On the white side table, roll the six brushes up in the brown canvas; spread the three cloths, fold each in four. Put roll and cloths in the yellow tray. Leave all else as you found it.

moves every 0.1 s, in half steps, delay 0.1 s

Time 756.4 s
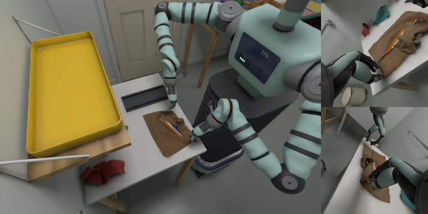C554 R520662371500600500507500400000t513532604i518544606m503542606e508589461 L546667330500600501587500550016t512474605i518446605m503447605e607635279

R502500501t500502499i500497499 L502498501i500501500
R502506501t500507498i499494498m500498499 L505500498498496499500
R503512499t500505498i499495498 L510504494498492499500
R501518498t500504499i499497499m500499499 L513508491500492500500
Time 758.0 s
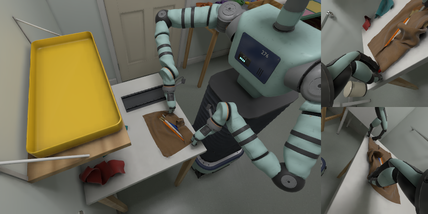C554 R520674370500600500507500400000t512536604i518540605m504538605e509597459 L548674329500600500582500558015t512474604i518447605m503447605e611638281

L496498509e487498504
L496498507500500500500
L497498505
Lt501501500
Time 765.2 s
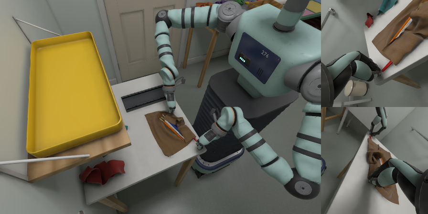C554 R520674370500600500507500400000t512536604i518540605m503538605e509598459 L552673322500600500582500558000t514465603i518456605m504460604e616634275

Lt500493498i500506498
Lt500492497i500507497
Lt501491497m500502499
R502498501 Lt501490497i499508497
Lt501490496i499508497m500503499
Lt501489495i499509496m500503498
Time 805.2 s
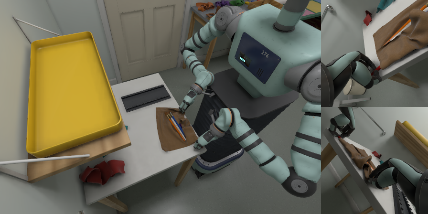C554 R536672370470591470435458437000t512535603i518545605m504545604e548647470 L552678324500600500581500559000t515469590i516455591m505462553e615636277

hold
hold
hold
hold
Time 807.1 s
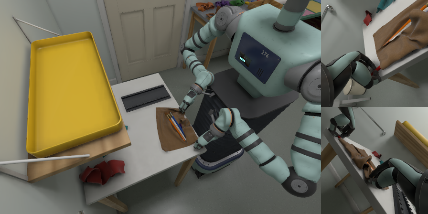C554 R536672370470591470435458437000t512535603i518545605m504545604e548647470 L552678324500600500581500559000t515469590i516455591m505462553e615636277

R499498502 Lt502489495i502511492
R497498505 L500498500t503487493i503513490
R495498506 L498498499t503486493i503514490
R493498505
R492496507 L498498499
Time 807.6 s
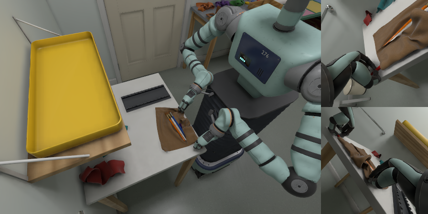C554 R534672370470591470435458437000t512535603i518545605m504545604e547646471 L552678324500600500581500559000t515468590i516455591m505462553e615636277

R492496507 L498498499
R492498507 L498498499
R492498507 L498498499
R492498507 L498498499
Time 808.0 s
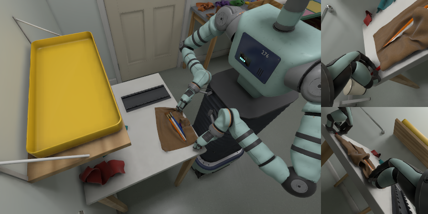C554 R532672372470591470435458437000t512535603i518545605m504545604e546645473 L551678323500600500581500559000t514468590i516455591m505462553e615635277

R492498507e488490505 L498498499
R492496507e488490505 L498498499
R492496507e493492505 L498496499
R492498507e495492506 L498496499
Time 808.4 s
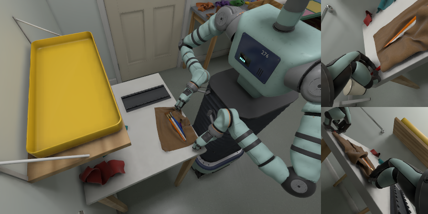C554 R530672373470591470435457437000t512535603i518545605m504545604e544643474 L550678323500600500581500559000t514468590i516455591m505462553e614635277

R493498505e496492504 L498498499
R495496506e496492504
R497498505t502509497i499492497
R498498504
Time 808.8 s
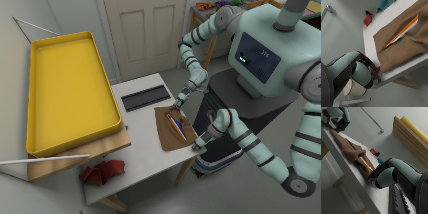C554 R529672374470591470435457437000t512535603i518545605m504545604e543641476 L550678323500600500581500559000t514469590i516456591m505462553e614635277

Rt502508497 L500498500
hold
hold
hold
hold
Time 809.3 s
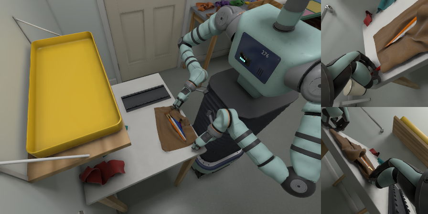C554 R528672375470591470435458437000t512535603i517545605m504545604e543641476 L549678323500600500581500559000t514468590i516455591m505462553e614635277

hold
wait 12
Lt504487494i504514488
hold
hold
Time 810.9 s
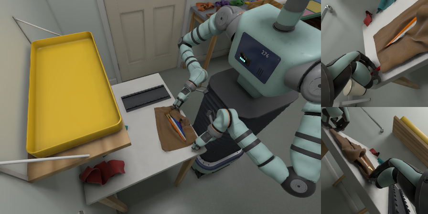C554 R528672375470591470435458437000t512535603i517545605m504545604e543641476 L549678323500600500581500559000t514468590i516455591m505462553e614635277

hold
hold
hold
hold
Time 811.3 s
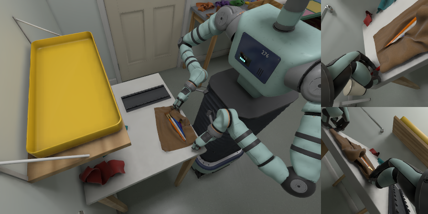C554 R528672375470591470435458437000t512535603i517545605m504545604e543641476 L549678323500600500581500559000t514469590i516455591m505462553e614635277

hold
hold
hold
hold
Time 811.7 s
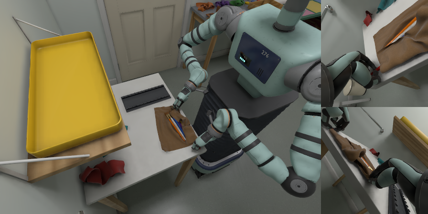C554 R528672375470591470435458437000t512535603i517545605m504545604e543641476 L549678323500600500581500559000t514469590i516455591m505462553e614635277

hold
hold
hold
hold
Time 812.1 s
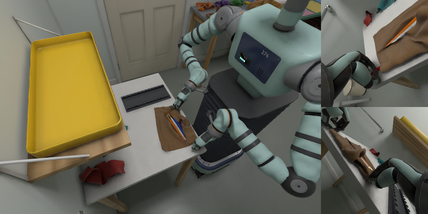C554 R528672375470591470435458437000t512535603i517545605m504545604e543641476 L549678323500600500581500559000t514469590i516455591m505462553e614635277

hold
hold
hold
hold
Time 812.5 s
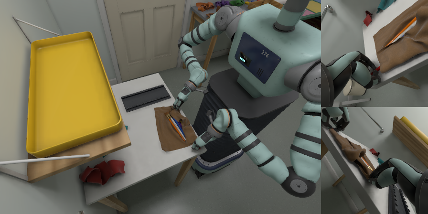C554 R528672375470591470435458437000t512535603i517545605m504545604e543641476 L549678323500600500581500559000t514469590i516455591m505462553e614635277

hold
hold
hold
hold
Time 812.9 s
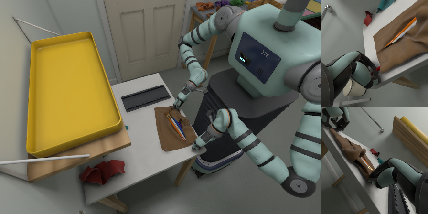C554 R528672375470591470435458437000t512535603i517545605m504545604e543641476 L549678323500600500581500559000t514469590i516455591m505462553e614635277

hold
hold
hold
hold
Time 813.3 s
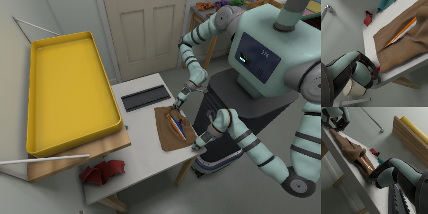C554 R528672375470591470435458437000t512535603i517545605m504545604e543641476 L549678323500600500581500559000t514469590i516455591m505462553e614635277

R498498504
R497498505 L503498499
R496496507 L502496496
R496496509
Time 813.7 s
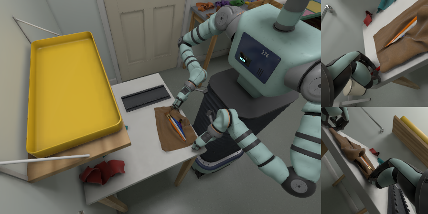C554 R528672375470591470435458437000t512535603i517545605m504545604e543641477 L550678323500600500581500559000t514469590i516455591m505462553e614635277

R496498509t502510496i500491496m500498499
R496498509t502509497i500492497m500499500 L504498497
R495496511t502512495i499490496m500498499 L502498496
R495496511t503514494i498488495m500498499 L502498496
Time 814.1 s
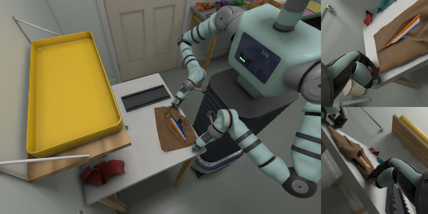C554 R526672377470591470435458437000t512537603i518543605m504544604e543639478 L550677322500600500581500559000t514469590i516455591m505462553e614635276

R496496509t503515493i499488495m500496498
R496498509t504517492i499487494 L503496499
R497498505t504519490i498486492m500495497 Lt504488495
Ri496490494m501494497 L501498498
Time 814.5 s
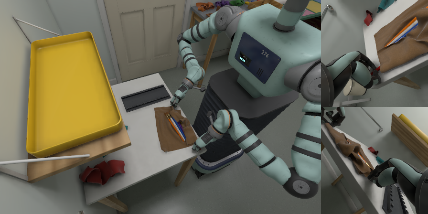C554 R525672379470591470435458437000t512542601i519538603m503544604e542637481 L550677322500600500581500559000t514469590i516455591m505462553e615634276

Rt504515492i498490495
hold
Rt503509495i500494497m500496498
Rt502501499i502499500m499498500
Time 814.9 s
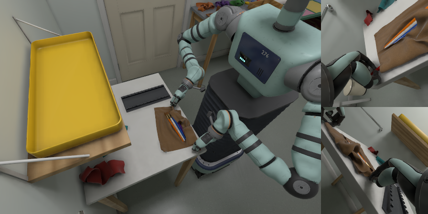C554 R525672379470591470435458437000t510542601i517538603m504545604e542637481 L550677321500600500581500559000t515469590i516455591m505462553e615634276

Rt501493501i502504502m499501501
Ri500505503
Rt500494501
hold
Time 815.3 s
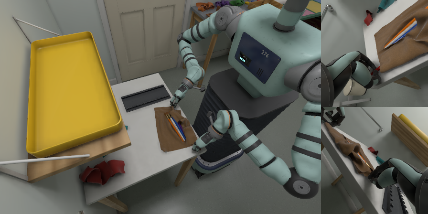C554 R525672379470591470435458437000t511539601i519542605m503545605e542637481 L550677321500600500581500559000t515469590i516455591m505462553e615634276

hold
Rt500496502m500497501
hold
Rt501498502
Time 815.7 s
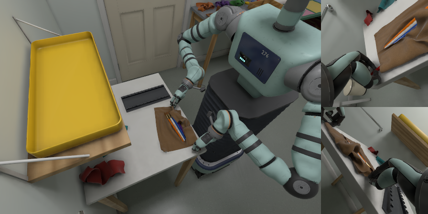C554 R525672379470591470435458437000t511534602i519543606m503544606e542637481 L550677321500600500581500559000t515469590i516455591m505462553e615634276

Rt501500501i499499500
Rt501502501
Li504515487
Rt501503501i499499500m500499500
Rt502505498i499495498m501497498
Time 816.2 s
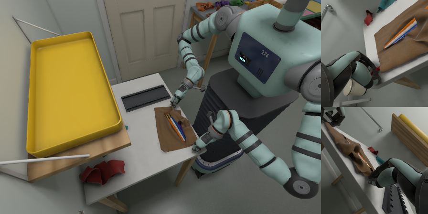C554 R525672379470591470435458437000t512534604i518543606m503543606e542637481 L550677321500600500581500559000t515469590i516456591m505462553e615634276

Rt503515493i498488495m501494496
Rt502512495i499492496m501496497
hold
Rt502503499i501500500m499500500
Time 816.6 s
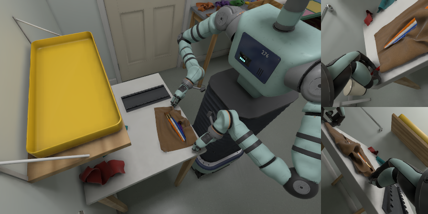C554 R525672379470591470435458437000t511535604i517539604m504541604e542637481 L550677321500600500581500559000t515469590i516456591m505462553e615634276

Rt501503499m499500500
Ri501501501
hold
hold
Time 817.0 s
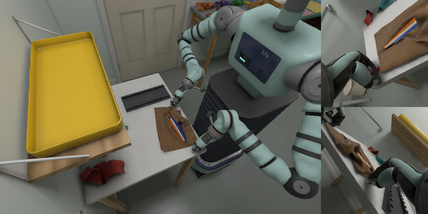C554 R525672379470591470435458437000t511534604i519540605m503541605e542637481 L550677321500600500581500559000t515469590i516456591m505462553e615634276

Rt501503499
hold
hold
hold
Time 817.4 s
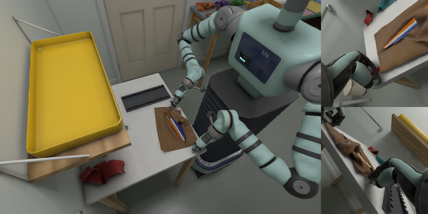C554 R525672379470591470435458437000t511535604i519541605m503541605e542637481 L550677321500600500581500559000t515469590i516456591m505462553e615634276

Ri499498499
Rt501503499
hold
hold
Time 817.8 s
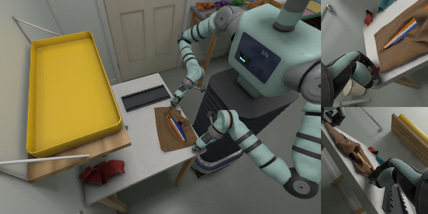C554 R525672379470591470435458437000t511535604i519541605m503541605e542637481 L550677321500600500581500559000t515469590i516456591m505462553e615634276

hold
hold
hold
hold
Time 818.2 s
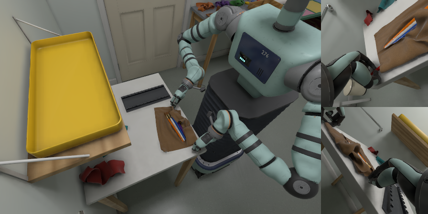C554 R525672379470591470435458437000t511535604i519541605m503541605e542637481 L550677321500600500581500559000t515469590i516456591m505462553e615634276

hold
hold
hold
hold
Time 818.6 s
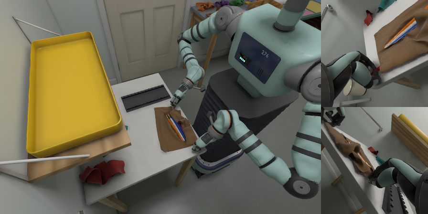C554 R525672379470591470435458437000t511535604i519541605m503541605e542637481 L550677321500600500581500559000t515469590i516456591m505462553e615634276

hold
Lt503488496i504515486
hold
hold
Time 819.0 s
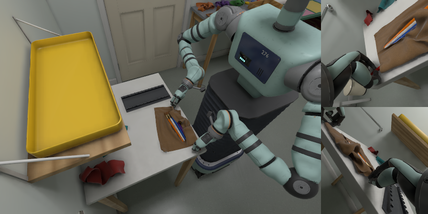C554 R525672379470591470435458437000t511535604i519541605m503541605e542637481 L550677321500600500581500559000t515469590i516456591m505462553e615634276

hold
hold
R502490501t501501500i499500500m500501500
R502482501t501492501i501508502m500509502
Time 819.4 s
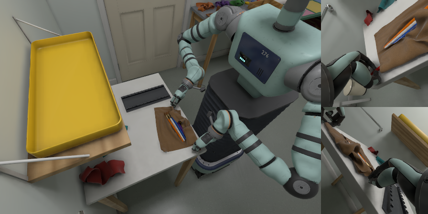C554 R525672379470591470435458437000t511535604i519541605m503541605e542637481 L550677321500600500581500559000t515469590i516456591m505462553e615634276

R502480501t501483501i500518501m500515501
R502482501t501481501i500520500m501515500
R502486501500498500500i499515499m501514499
R500490500502496501500i499508499m500510500
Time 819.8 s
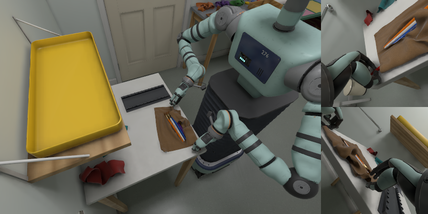C554 R525668379470591470435458437025t512519605i519558606m503556605e542637481 L550677321500600500581500559000t515469590i516456591m505462553e615634276

R501494498503492499500m500506500
R501494498505488498500
R502492496507484499500
R503494495507482499500
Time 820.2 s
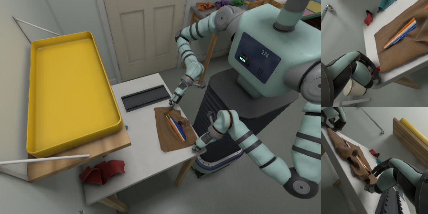C554 R525667379472592471440460431036t512515605i518563605m504564605e539634481 L550677321500600500581500559000t515469590i516456591m505462553e615634276

R502494496507480499500
R503492495508476497500
R502494492511472496500e454450493
R502494492513470497500e453446490
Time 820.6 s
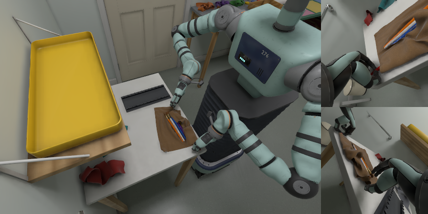C554 R525666377478594473452465419036t512515605i518563605m504564605e532627481 L550677321500600500581500559000t515469590i516456591m505462553e615634276

R501494494512470499500e457446488
R502494492511470496500
R503494490513468497500
R503492490513466497500
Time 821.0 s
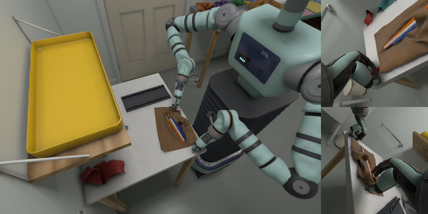C554 R526666376486596477472474408036t512515605i518563605m504564605e523615478 L550677321500600500581500559000t515469590i516456591m505462553e615634276

R503494490513466496500
R503494490513468496500
R503494490513468497500
R503494490513468497500
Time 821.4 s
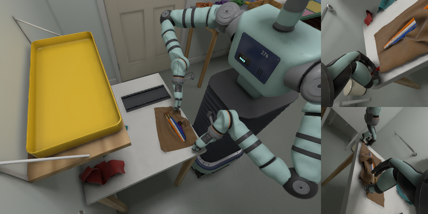C554 R526666374493598484496483401036t512515605i518563605m504564605e515603472 L550677321500600500581500559000t515469590i516456591m505462553e615634276

R503494490513470497500
R503496490513470497500
R504496491511472496500
R504494491510474498500e482424428
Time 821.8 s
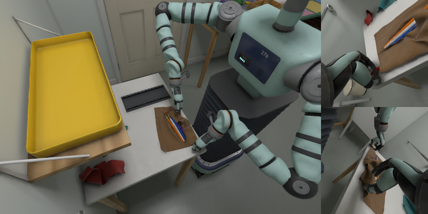C554 R527665372497600491519492402036t512515605i518563605m504564605e508590462 L550677321500600500581500559000t515469590i516456591m505462553e615634276

R504496491510478498500e487426422
R504496493510480498500e494438432
R504496493507484499500
R505496494504488500500
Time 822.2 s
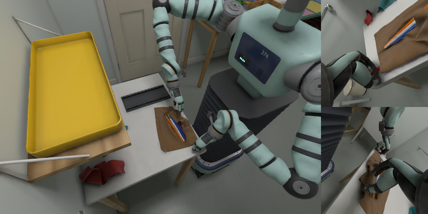C554 R527665370500600497535498406036t512515605i518563605m504564605e506575447 L550678321500600500581500559000t515469590i516456591m505462553e615634276

R507498495504490500500e499496479
R506498496503494499500e499506488
R506502496
R505506498
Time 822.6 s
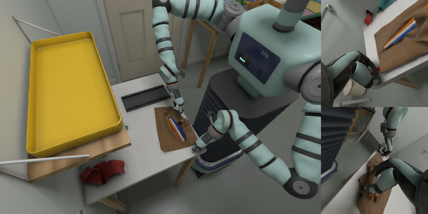C554 R527665369500600500540500409036t512515605i518563605m504564605e506572442 L550678321500600500581500559000t515469590i516456591m505462553e615634276

R505514498
R504520497
R504520497
R505520498
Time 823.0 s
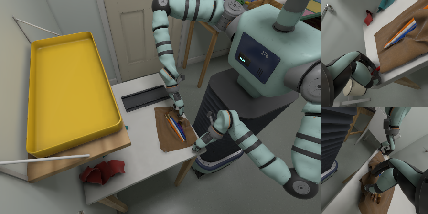C554 R528669368500600500541500409036t512515605i518563605m504564605e505575440 L550677321500600500581500559000t515469590i516456591m505462553e615634276

R505516498
R503512499
R502506501
hold
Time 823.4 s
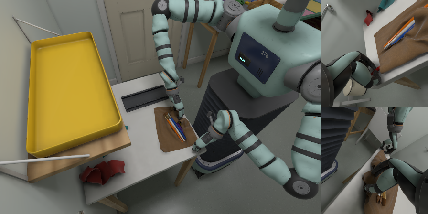C554 R528673367500600500541500409036t512515605i518563605m504563605e505578438 L550677321500600500581500559000t515469590i516456591m505462553e615634276

hold
R504498500
hold
R504500502
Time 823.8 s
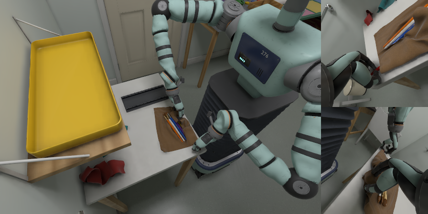C554 R528673367500600500541500409036t512515605i518563605m504563605e505578438 L550677321500600500581500559000t515469590i516456591m505462553e615634276

R504502502
R504502502
R504502502
R502502501
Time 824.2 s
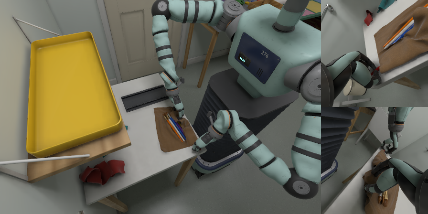C554 R528674367500600500540500409036t512515605i518563605m504563605e505578438 L550677321500600500581500559000t515469590i516456591m505462553e615634276

hold
Rm500501501
R504502502
Rt500500499m500502501
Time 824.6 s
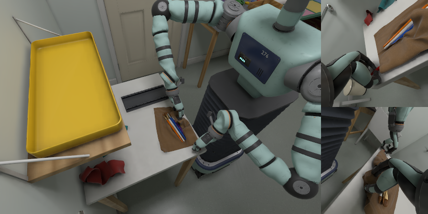C554 R528674367500600499541499409036t512515605i518563605m504563605e505579438 L550677321500600500581500559000t515469590i516456591m505462553e615634276

hold
hold
Ri500501500
hold
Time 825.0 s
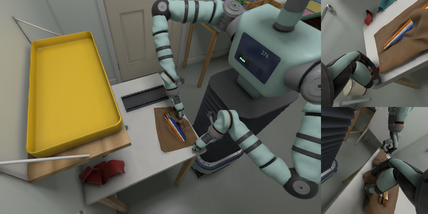C554 R528674367500600499540499409035t513515604i518563605m504563605e505579438 L550677321500600500581500559000t515469590i516456591m505462553e615634276

Rm500503501
hold
hold
hold
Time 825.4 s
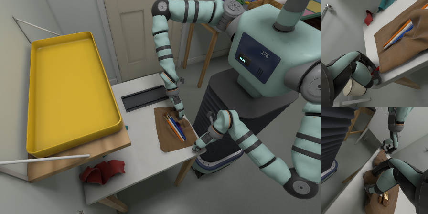C554 R528674367500600499540499409036t513515604i518564605m504563605e505579438 L550677321500600500581500559000t515469590i516456591m505462553e615634276

hold
hold
hold
Ri500499500m499503501
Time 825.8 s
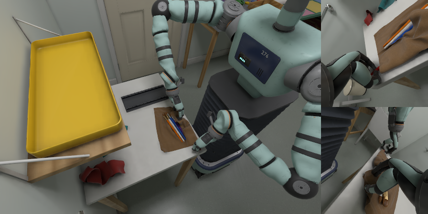C554 R528674367500600499540499409036t513515604i518564605m504563605e505579438 L550677321500600500581500559000t515469590i516456591m505462553e615634276

hold
hold
hold
hold
Rm500504502
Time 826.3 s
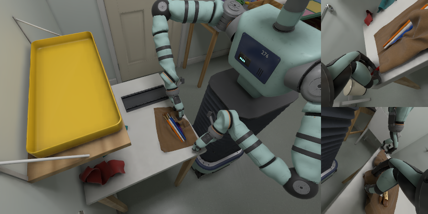C554 R528674367500600499540499409036t513515604i518564605m503563605e505579438 L550677321500600500581500559000t515469590i516456591m505462553e615634276

hold
hold
Rm501504501
hold
